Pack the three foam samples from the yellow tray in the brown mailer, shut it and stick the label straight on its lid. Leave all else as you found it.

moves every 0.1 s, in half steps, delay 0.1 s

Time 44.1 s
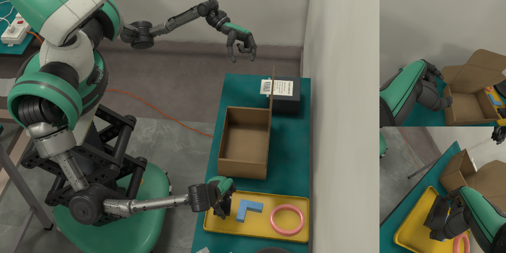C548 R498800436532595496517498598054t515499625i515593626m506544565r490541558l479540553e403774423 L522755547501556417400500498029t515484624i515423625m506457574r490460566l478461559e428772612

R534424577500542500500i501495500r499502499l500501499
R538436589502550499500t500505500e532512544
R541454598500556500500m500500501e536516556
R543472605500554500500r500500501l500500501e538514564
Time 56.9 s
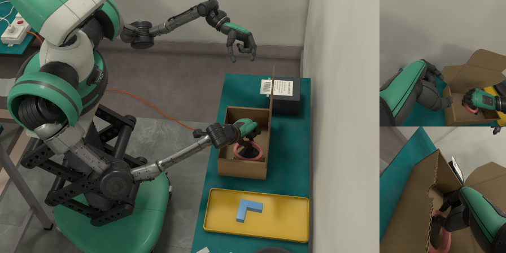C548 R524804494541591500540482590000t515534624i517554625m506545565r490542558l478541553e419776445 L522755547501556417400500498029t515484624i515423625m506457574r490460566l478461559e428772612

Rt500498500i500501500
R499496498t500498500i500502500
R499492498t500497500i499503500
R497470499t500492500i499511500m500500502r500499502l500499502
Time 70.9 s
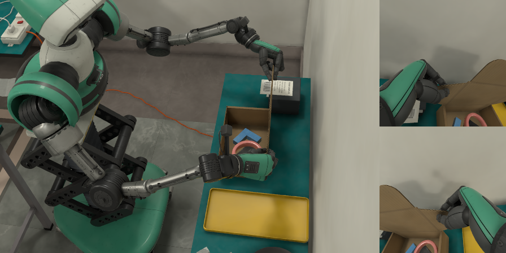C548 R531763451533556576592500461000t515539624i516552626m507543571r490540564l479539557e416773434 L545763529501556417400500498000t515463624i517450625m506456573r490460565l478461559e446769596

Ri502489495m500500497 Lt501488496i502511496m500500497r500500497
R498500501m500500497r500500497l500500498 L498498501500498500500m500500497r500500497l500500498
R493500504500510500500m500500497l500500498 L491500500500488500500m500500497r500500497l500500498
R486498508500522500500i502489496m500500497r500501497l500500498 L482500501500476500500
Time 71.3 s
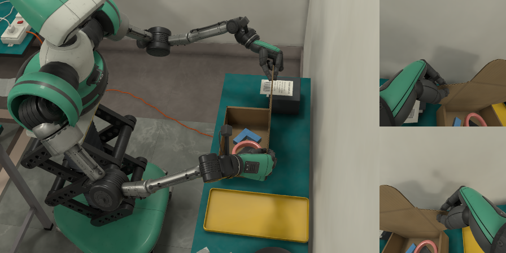C548 R531763451533556576592500461000t515539624i517552625m507544568r490540560l479540554e416773434 L545763529502556417400500498000t515463624i518450625m506456569r490460561l479460555e446769596

R478498510500534500500 L472500500500464500500m500500497r500499497l500499498
R474498515502540499500t502511496m500501498r500501498l500501498 L469500499500458500500
R475500516502542499500 L468500495500456500500m500500497r500499498l500499498
R476500518502544499500 L467502494498454501500
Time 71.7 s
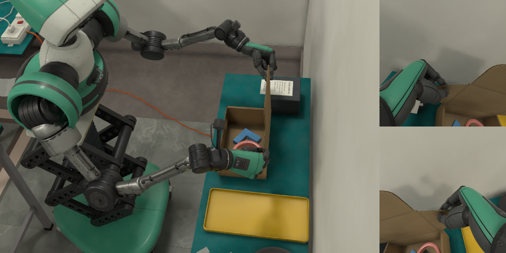C548 R528763452548556568582500442000t514540624i517553626m507544565r490541558l479540552e410779437 L542763530520556420403500476000t515463624i518450625m506456566r490459558l478459553e439775596

R476500523502544499500t503509497m500501499r500501499l500501499e474524540 L466502489497454499500t502489497m500499498r500499499l500499498
R476500527502546499500e479516523 L466502485499454498500
R476500532502546499500e486508512 L466502480499454498500
R475504537502544499500t504508498r499502499e493506513 L465504474498454501500t503489496r499499499e478520444
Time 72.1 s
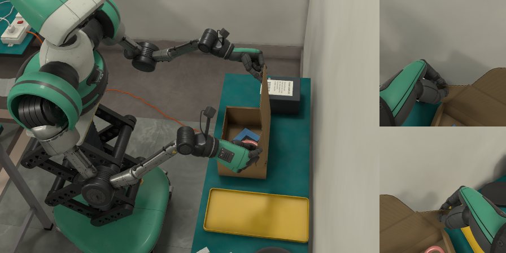C548 R524763454566555550560500420000t513541623i517554626m507545563r490542556l478542551e404784444 L536764530544555429415500447000t514462624i518450625m506455563r490458557l478458551e431782588

R474506544502538499500e499504514 L461506467498460501500e488510463
R472508552502530499500e501504513 L458506462499468498500e497504479
R472512557501524497500e503502505 L455512456498476497500e501502493
R472518557502518495500e497504506 L453518457496482497500e495504496
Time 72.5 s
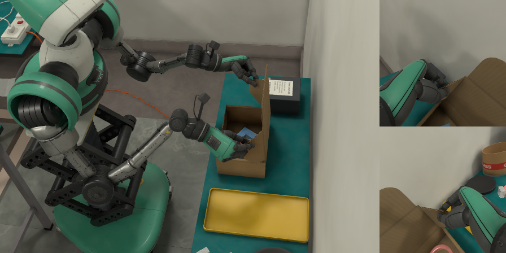C548 R519764461578554531536500407000t515541624i516554626m507545563r490543555l478542550e403785447 L529765525563554444433500425000t516463624i518449625m506455563r490457556l478458551e428785580

R467530544503512494500e475510505 L451532470495488496500e474510503
R461542529505504493500 L451544482494496494500t498488496e455516514
R460552518504500491500e436520504 L454554491494502494500
R464558513502498492500e430518507 L461560496494504494500
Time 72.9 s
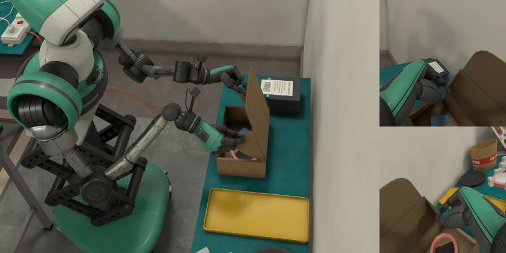C548 R512769468584550523526500404000t516538625i516554626m507545563r490543555l478542550e398786447 L521769521571550450442501418000t517464624i518447626m506455563r490457556l478458551e423786581

R471562509502498492500 L469566499494504494500
R476564506503498494500 L476566498493504495500
R484562504503498494500 L482564496495504496500
R490552506503498494500 L486552496495504496500
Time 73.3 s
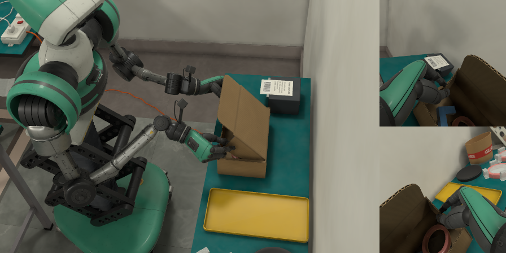C548 R505780470587544523526499404000t516538625i516554626m507545563r490543555l478542550e385789448 L514780522573544448442500419000t516465625i518447626m506455563r490457556l478458551e412789587

R496534505 L494534497
hold
Rt500511496i502486495 L500504496
hold
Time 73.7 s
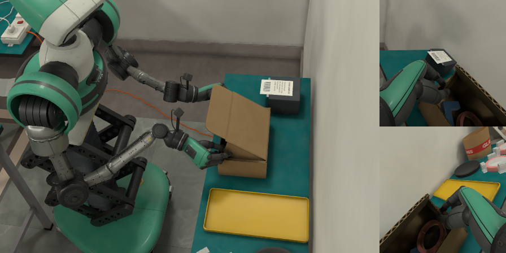C548 R503786470588541524526499404000t516538625i516554626m507545563r490543555l478542550e380790448 L512787522574541446441500419000t516465625i518447626m506455563r490457556l478458551e408789589

hold
Rt500506498i501493498 Lt500493498i500507497
R501502502t500501500i500501500 L498502497500502500500t501500500i500499500
R499502503t500499500i500501500 Lt500501500
R498502501t500499500i500502500 Lt500501500i501498501
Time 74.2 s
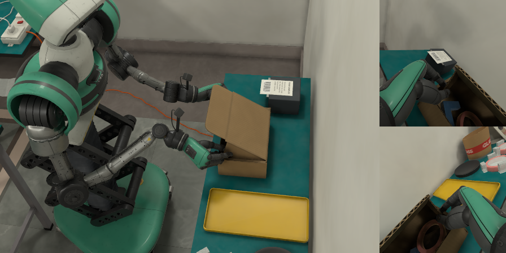C548 R504786470588541524527500404000t516537625i516556626m507545563r490543555l478542550e380790448 L512787522574540446441500419000t516466625i517447626m506455563r490457556l478458551e408789589

R498500501t500498500i500501500 L497500499t499501499i500497500
R495496498500498500500t500497500i500502499 L494498501t499502499i499496500
R477488492t500492500i499508499m500498503r500498504l500499503e482496480 L478488514t499508500i498485500m500501504r500500503l500502503e492496523
R461478483497494502500t500488500i499514498m500499504 L463476528503502498500t499512500i497478497m500501507r500501504l500501503
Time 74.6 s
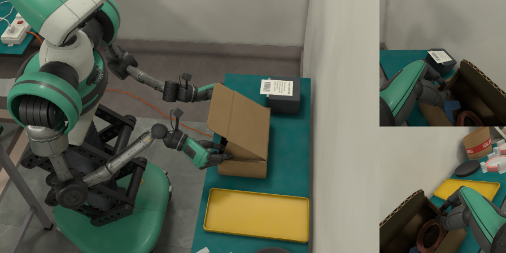C548 R502786470588541525528500404003t516534625i516559626m507545563r490543556l478542551e380789447 L511786522574541446441500420003t516469624i517445627m506455563r490457556l478458551e407789590

R471474468488480507500t499486500i499517498m500499507r500498507l501498506 L463468532519510489500t500515500i498470495m500501507r500502507l501502505
R495474455476464511500t500491500i500509500r500500504l501499503 L477464529535518480500t500516500i499480497m500499504l501501502
R520480450468454513500i500502501m499500506r500500504e516442377 L493468520546524476500t500511500i500493501m500500504r500499503l501502503
R534484454466452512500l500500502e530428378 L504474511550526474500t500504500i500502502r500500502l501501503
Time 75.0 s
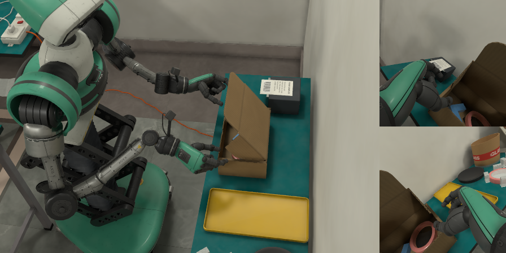C548 R498782463580549534543492410024t515521625i515575625m507544570r490541562l478540556e375785435 L504780528573543446435518426036t515487625i515415623m506456571r490459563l478460555e405786600

R539488462466452512500m500500503r500500502 L509476509549526473500i500504502m500500503r500500502
R540490469465452511500r500500502 L508474509546526472500e528454562
R540496478465450508500m500500501l500500502 L506474510546526472500t500499500i500501500r500501501l500500502e528450562
R542502485466450505500r500499501 L508476509547526474500r500501501e527448561
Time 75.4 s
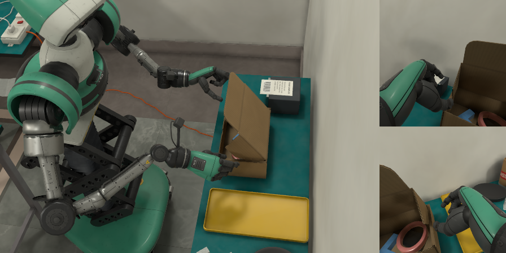C548 R505780457563564544571477434024t516520625i515574626m506544574r490541565l478540558e382771413 L506775530571547449430552451036t515488625i515418626m506456574r490459565l479461558e410778613

R544506493465452503500l501500501 L508476509549526473500e526446554
R547508501465452499500 L508474509549526473500e525442553
R548510508466452496500 L507472508549526473500e525440548
R547514510466450496500 L508468507548522475500e527438540
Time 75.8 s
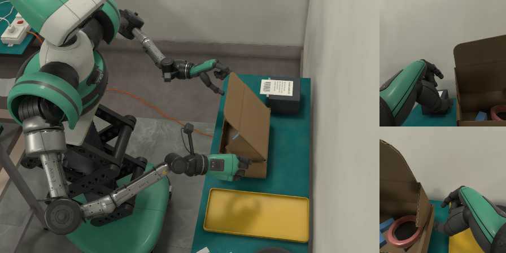C548 R514782456546576546588466468024t516520625i515574626m506544574r490540566l479540559e392757404 L508770532572551453437576486035t515488625i515419625m506456574r490460566l479461560e415767625

R548514512466450496500 L514450501551514481500
R548514512466452496500 L519430494550502488500
R546516513466452496500 L522416483537484500500
R548514512466454496500 L524414477520468512500
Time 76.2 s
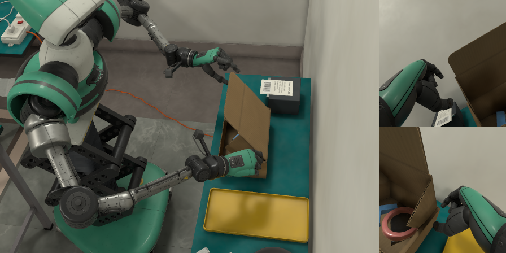C548 R523785458533585540592461508024t516520625i515574626m506544574r490540566l479540559e406745402 L511759533575557467446582518035t515488625i515419625m506456574r490460566l479461560e423756630

R544510512470458496500 L517430477511468515500
R535508513475464496500 L510452481506476510500
R521504509482476496500 L504474491503486505500e534510467
R511500508489486497500
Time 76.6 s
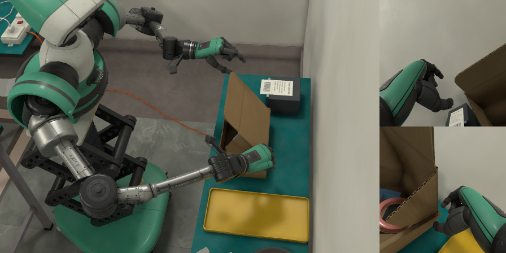C548 R531787460525592531584464540024t516520625i515574626m506544574r490540566l479540559e419742408 L515747529575565486437576512035t515488625i515419625m506456574r490460566l479461560e437761618

R505500504
hold
R500500500500498500500
hold
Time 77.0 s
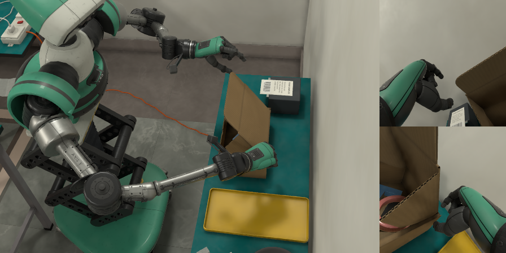C548 R532787461525593529582464544024t516520625i515574626m506544574r490540566l479540559e421742410 L514746529575565487436576511035t515488625i515419625m506456574r490460566l479461560e439761617

hold
hold
R497510504 L489504476500500496500t500496500i500505500
R496522505 L478506448498500492500
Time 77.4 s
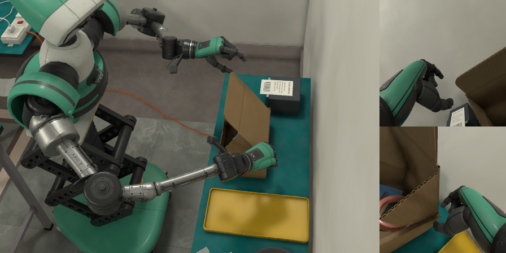C548 R532787461524593529582464545024t516520625i515574626m506544574r490540566l479540559e421743410 L514746529575565487436576511035t515488625i515419625m506456574r490460566l479461560e439761617

R496526505 L474506421t500496500i500505500
R497522504 L479502409t500496500i500505500e530536410
R497518504 L483500400t500496500i500505500e534526401
R496514505 L483498400t500496500i500505500e530520398
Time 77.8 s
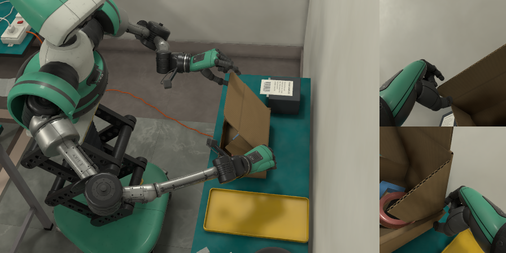C548 R531792462524593529582465545024t516520625i515574626m506544574r490540566l479540559e421745411 L510748513577562486439578510026t515482625i515426625m506456574r490460566l479461560e442768603

R497506502 L480498399t500496500i500505500e526516399
R498502501 L479498402t500496500i500505500
L482498407t500495500i500505500
L485500419t500495500i500505500
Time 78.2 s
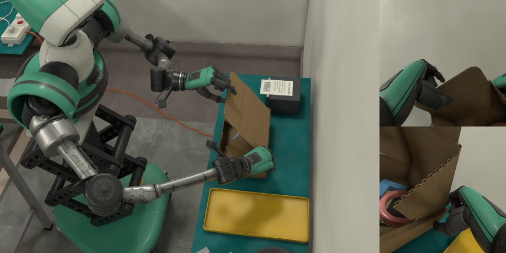C548 R530794462524593529582464545024t515520625i515574626m506544574r490540566l479540559e421746411 L506747493577562486439578511019t515478625i515431626m506456574r490460566l479461560e448771583

L488500442t500495500i500505500
L492500465t500495500i501506500
L497498483t500495500i501506500
Lt500495500i501506500
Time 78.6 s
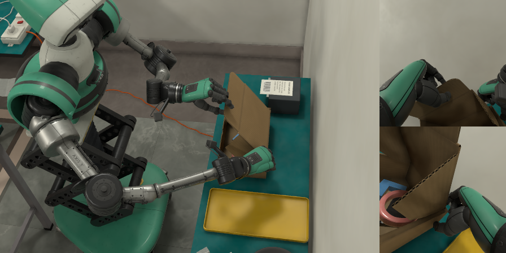C548 R531794462524593529582464545024t515520625i515574626m506544574r490540566l479540559e421745411 L504747482577562486439578511009t515471625i516438626m506456574r490460566l479461560e448772570

Lt499495500i500506500
Lt499495500i500506500
Lt500495500i501506500
Lt500494500i501505500
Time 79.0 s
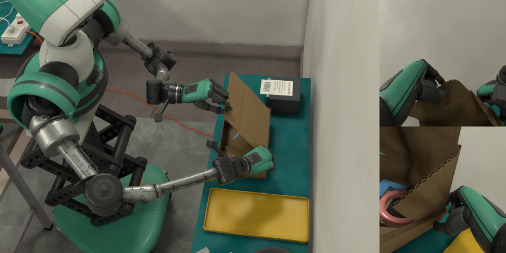C548 R531794462524593529582464545024t515520625i515574626m506544574r490540566l479540559e421745411 L504747481577562486439578511000t515465625i516445626m506456574r490460566l479461560e448772569

Lt500494499
Lt500498499i500503499
Lt501494498i501508498m500500499r500500499l500500499
Lt501490497i502512496m500500497r500500497l501500497
Lt501488496i502513495
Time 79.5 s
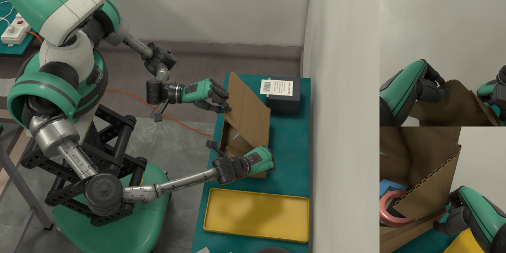C548 R531794462524593529582464545024t515520625i515574626m506544574r490540566l479540559e421745411 L504747481577562486439578511000t515463625i517448626m506456574r490460566l479461560e448772569

Lm500500497r500500497l501499497
Lm500500497r500500497l501499497
L497504502499500494500t501487495i502512495m500500497e503498510
L486514503497500483500m500500497r500500497l500500498
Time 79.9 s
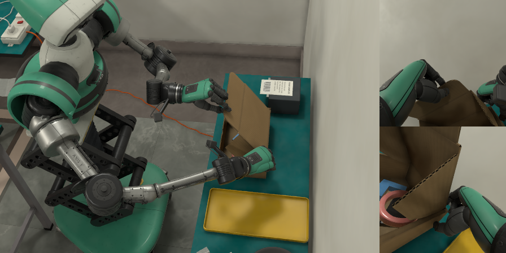C548 R531794462524593529582464545024t515520625i515574626m506544574r490540566l479540559e421745411 L504747482577562486439578511000t515462624i517449625m506456570r490460562l479460556e448772569

L477526504495500471500i502513495m500500497l500500498
L471538505495500462500m500500497r500499497l500500498
L472548504493500456500m500500497l500499498
L479554503492500454500e487510526
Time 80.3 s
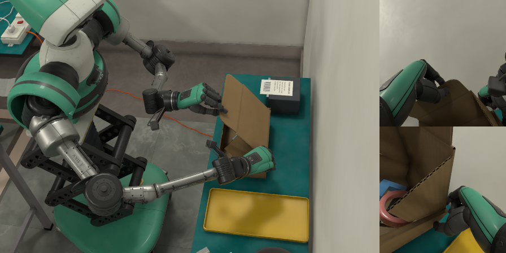C548 R530794462524593529582464545024t515520625i515574626m506544574r490540566l479540559e421745411 L501751482587547484454588508000t515461624i516448626m506456566r490460559l479460553e446774574

L488560502492500454500m500499497r500499499l500499499e492504514
Rt499500499 L497560502492500454500e496502500
Ri501496499 L504562500492498454500e499502487
L511560499492498454500t502492497r499499499l500499499
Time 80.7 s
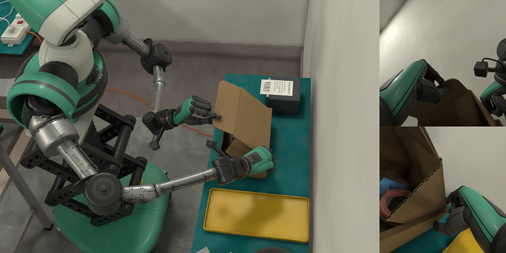C548 R531794462525593529582464544025t515520625i514577626m506544574r490540566l479540559e421745412 L496759483597516483484599502000t514459623i516447626m506455563r490459557l478459551e444775578

Ri502493499 L515554498493500458500
Ri502491499 L515542498495500466500
Ri502491499 L512530498496500477500
Ri502491499 L509516500499500489500
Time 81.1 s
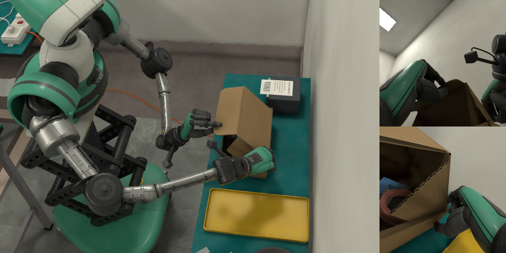C548 R531794462524593529582465544025t515520624i514577625m506544574r490540566l479540559e421745411 L497768483597486483514599497000t515460623i516446626m506455562r490458556l478458551e444775572

hold
Ri501492499
L504502500
hold
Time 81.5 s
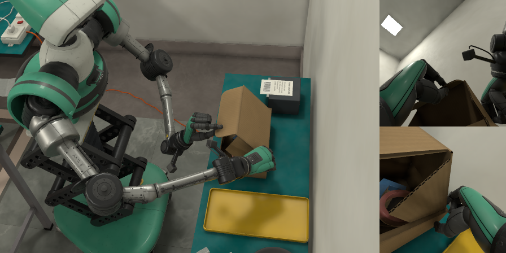C548 R531794462524593529582464544024t515520624i515574625m506544574r490540566l479540559e421745411 L498769482596481482519598496000t515461623i516447626m506455562r490458556l478458551e444775570

Lt501492498i502514495r500499500
L506508499503500510500t501497499i501506498
L511516499504500519500t500500499i500499500r500501500
Ri501493500 L512522500505498529500t500501499i500499500r500501500
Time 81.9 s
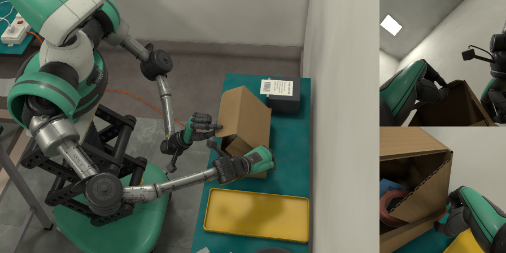C548 R531794462525593529582464544023t515520624i515574625m506544574r490540566l479540559e421745411 L498770482597482482517598497000t515462624i516447626m506455562r490457556l478458551e444775570

L512526500506498536500t500501500i500499500
L512524498506500536500t500501500i500500499
L515522498505500534500t500503500i500499499m500500501l500500501
L517520497507500533500t501509500i500492498m500500502r500502503l500501501
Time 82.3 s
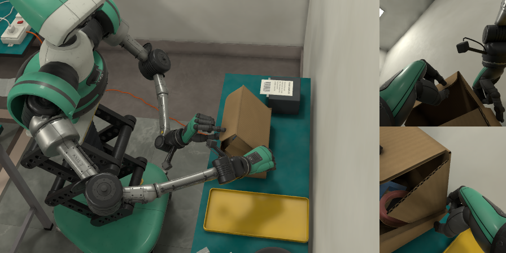C548 R531793462525593529582464544023t515520624i515573626m506544574r490540566l479540559e421745411 L500775482598504482496600500003t514466624i515440627m506455562r490458556l478458551e442777573

Ri501494499 L517516497506500531500t501516500i500487497m500501507r500501506l501502505
L517512497507500528500t501521500i500483496m500501504r500501505l501503505
L515510498506500527500i500482496m500501507l501501505e503498505
Ri501495499 L509506500505500525500t500506500i501488498m500500505r500500502l500500504
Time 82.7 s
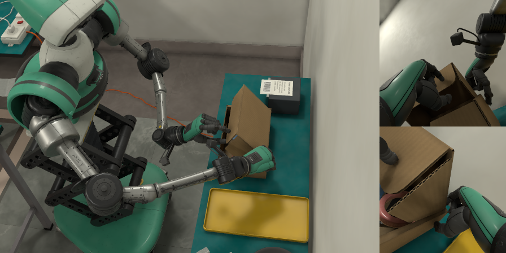C548 R531794462525592529582464544023t515520624i515572626m506544574r490540566l479540559e421745411 L502779482595524483476597504027t515482624i515424624m506456568r490460561l478461555e440778575

L501502502504500523500t500499500m500500505r500500502
Ri501496499 L484494504504500519500i501501501r500500502
L469486506504500516500i501504502r500500502l501500501
Ri500497499 L460472506503498514500i500507502r500500502
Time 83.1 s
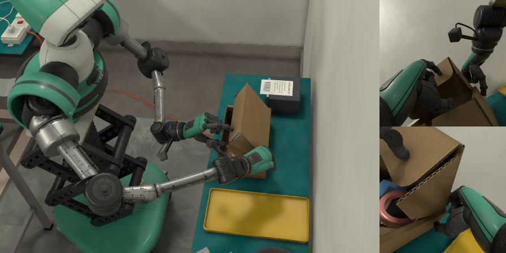C548 R531794462525592529582464544022t515520624i516571625m506544574r490540566l479540559e421745411 L502780482591539483462592507039t515487624i515410622m506456574r490460564l478461559e440778577

L458460507502498515500i500509502
L463438507503500517500i500509502e501498502
Ri500498499 L472420507504500519500i500508501e508494493
Ri500499500 L492402502505500525500i500506501e518488474
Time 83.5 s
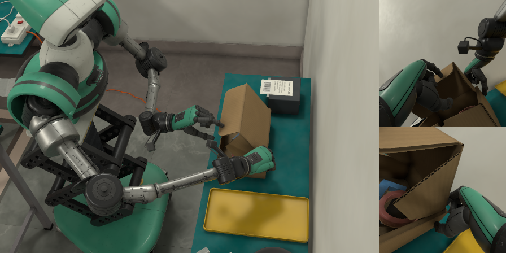C548 R531794462524593529582464545022t515520624i516571625m506544574r490540566l479540559e421745411 L494772483586549485452587508035t515487624i515417625m506456574r490460566l479461559e438779578

Ri499500500 L510396497505500529500i500501500e525484454
Ri499501500 L530406492505500529500e532476447
Ri499501500 L543430492504500523500i500498500
Ri500502501 L536460494503500514500
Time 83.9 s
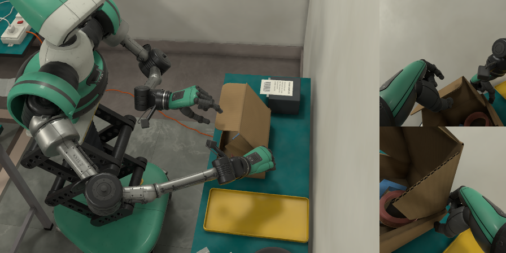C548 R530794462524593529582464545022t515520624i515571625m506544574r490540566l479540559e421745411 L495753483575565487436576511033t515487624i516421625m506456574r490460566l479461559e443776571

Ri500502501
L503498501
hold
hold
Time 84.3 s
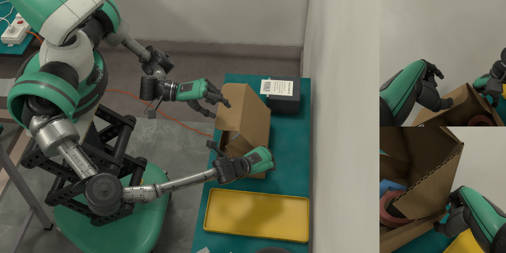C548 R530794462524593529582464545023t514520624i515573626m506544574r490540566l479540559e421745411 L499749482571570488432572512033t515487624i515420625m506456574r490460566l479461559e446773567

R500500500 L523500496499502503500
L546504492499504503500
L544514493501504502500
L526526497
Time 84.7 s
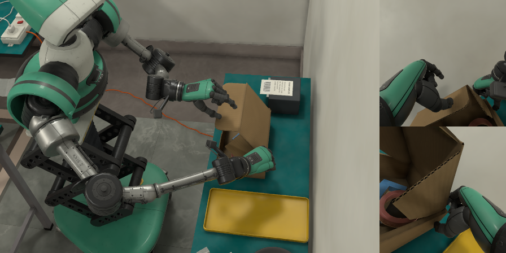C548 R531794462524593529582464545023t514520624i515573626m506544574r490540566l479540559e421745411 L505749481570570486431571513033t515487624i515420625m506456574r490460566l479461559e446773567

L511532499500502500500
L504536500
L503538498
L504538500e495506512
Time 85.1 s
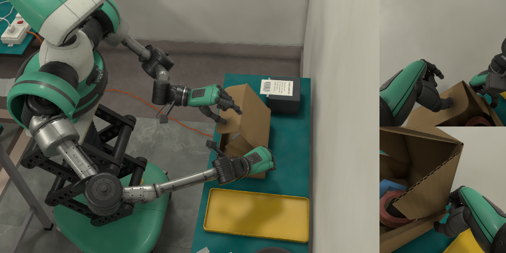C548 R530794462524593529582464545023t514520624i515573626m506544574r490540566l479540559e421745411 L507756481569571486431571514032t515486624i515420625m506456574r490460566l479461559e446774569

L506538499e497504511
L508536498t500502500
L508536498
L509532500
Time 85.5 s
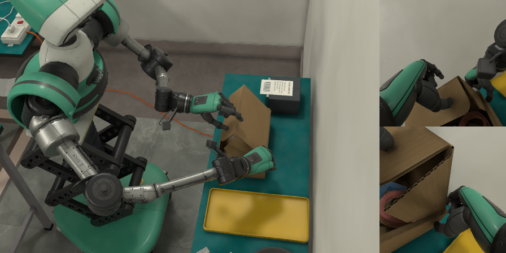C548 R530794462524593529582464545023t514520624i515573626m506544574r490540566l479540559e421746411 L508763481569571486431571514033t515486624i515420625m506456574r490460566l479461559e444775571

L507522501
L506510499t500502501
hold
hold
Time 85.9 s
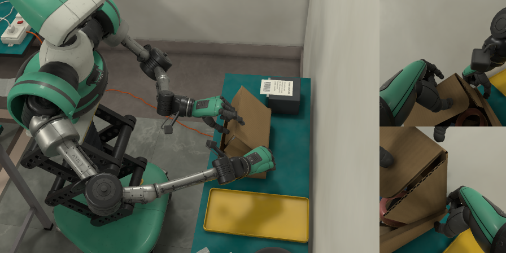C548 R530794462524593529582464545024t514520624i515574626m506544574r490540566l479540559e421746411 L509767480569571486431571514034t514487624i515420625m506456574r490460566l479461559e443776571

Lt501500500
L500502500t501495500i500505500
L497506502t501490500
Ri500499499 L494508501t501495500i500505500
L494508501500498500500t501496500i500505500
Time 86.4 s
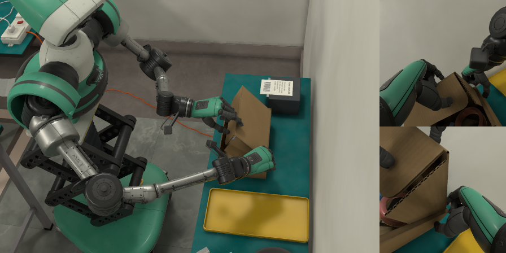C548 R531794462524593529582464545024t514520624i515574626m506544574r490540566l479540559e421746411 L508767481569571486431571514027t515482625i515424625m506456574r490460566l479461559e443776571

L496508500i500502500
L494510501t500493499i500506499m500500499r500500499l500500499
Rt501505500i501495500m500500499r500500499 L492514502499500498500t501488498i501512498m500500497r500500497l500500497
Rt501510499i501491499m500500497r500500497l500500497 L489518501498500497500t501486497i501514497
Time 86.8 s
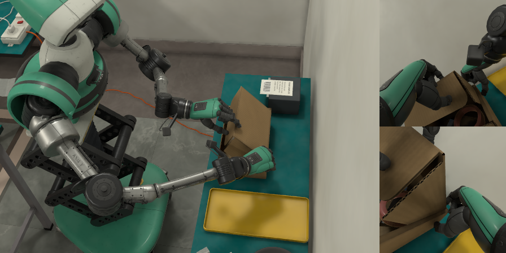C548 R531794462524593529582464545024t514520624i515574625m506544574r490540566l479540559e421746411 L507769481569571486430571514023t515480625i515426625m506456573r490460565l479461559e442777572

Rt501511498i501489498 L489522501499500494500m500500497r500500497l501500497
Rt501505499i501493499m500500497r500500497 L489528501499500494500t501489498i501511498m500500497r500500497l501499498
Rt502502500i501496500m500500497r500500497l501501498 L489530501499500494500t501494499i501507499m500500497l501499498
Rt502500501m500500497l500501498 L489532501499500494500t501497500i501503500m500500497r500500497l500500498e492504511
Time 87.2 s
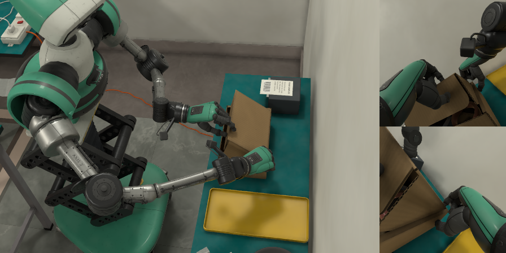C548 R531794462524593529582464545018t514525623i515572625m506544571r490540562l479540556e421746411 L505773481572568486433573513013t515473623i516434624m507456569r490460561l479460555e440778573

Ri500497499m500500497r500501498 L490534503498500492500t500499500i500501500m500500497r500499497l500500498
Rt502500500i500497499m500500499 L490534503498498492500t501500500i500499500r500499499l500499499
Rt502499500i500498500m500500501r500501501l501499501 L489534501499498494500t501501500m500500501
Ri500499500m500500502 L489530501501500493500t501502500i500499500m500500502r500499502l500500502
